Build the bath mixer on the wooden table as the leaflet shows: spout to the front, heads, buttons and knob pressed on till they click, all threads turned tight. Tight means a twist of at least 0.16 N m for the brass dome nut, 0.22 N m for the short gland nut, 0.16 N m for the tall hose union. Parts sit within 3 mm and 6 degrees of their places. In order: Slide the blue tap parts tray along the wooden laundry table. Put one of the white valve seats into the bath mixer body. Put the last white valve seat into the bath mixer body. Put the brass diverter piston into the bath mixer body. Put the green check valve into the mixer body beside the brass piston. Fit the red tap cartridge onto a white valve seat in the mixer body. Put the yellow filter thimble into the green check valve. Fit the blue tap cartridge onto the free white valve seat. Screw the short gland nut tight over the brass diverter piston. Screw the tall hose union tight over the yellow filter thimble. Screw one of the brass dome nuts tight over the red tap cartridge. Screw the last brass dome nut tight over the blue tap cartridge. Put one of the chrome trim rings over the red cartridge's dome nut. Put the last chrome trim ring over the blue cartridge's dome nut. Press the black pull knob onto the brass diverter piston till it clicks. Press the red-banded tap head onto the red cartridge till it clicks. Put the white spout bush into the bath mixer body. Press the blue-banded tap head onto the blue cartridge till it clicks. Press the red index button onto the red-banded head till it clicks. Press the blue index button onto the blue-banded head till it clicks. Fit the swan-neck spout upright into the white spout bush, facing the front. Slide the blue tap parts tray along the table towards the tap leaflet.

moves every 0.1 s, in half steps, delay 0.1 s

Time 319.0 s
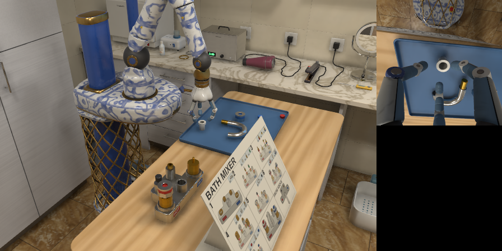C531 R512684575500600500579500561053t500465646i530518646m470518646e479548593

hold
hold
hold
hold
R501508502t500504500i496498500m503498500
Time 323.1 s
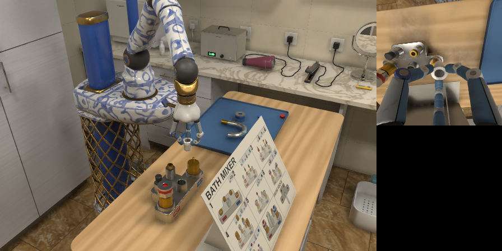C531 R495660493500600501591500541027t500479645i519511646m480511646e474557562

R480504398497510500500
R480522405497508500500e508560434
R488542430497506500500e509556447
R493552459497506500500e507544464
R496544483e504526479
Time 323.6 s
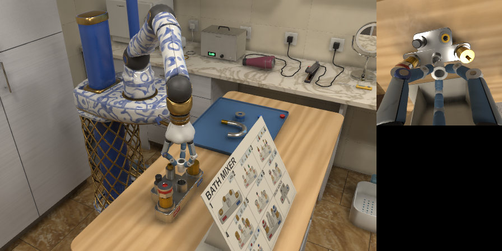C531 R491666470499600501594500535027t500479645i519511646m480511646e476571545

R499528496e504510492
R500514500499500498500t500512495m518492491
hold
hold
hold
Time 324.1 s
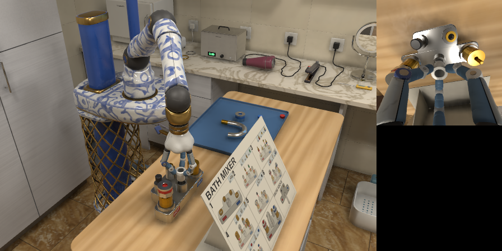C531 R490671469500600500594500534027t500479645i519511646m481511646e476575542

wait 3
R500500500
R502504499
R503506500
R503506500
R500506500
R500508500
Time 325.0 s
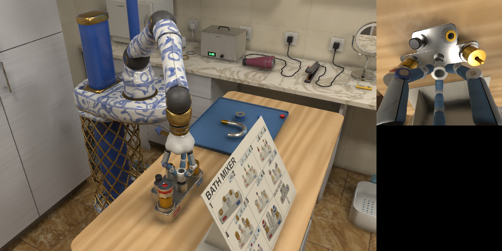C531 R491672469500600500594500534027t500479645i519511646m481511646e477576542

R500510500
R500510500
R498510501
R498510501
R500510500
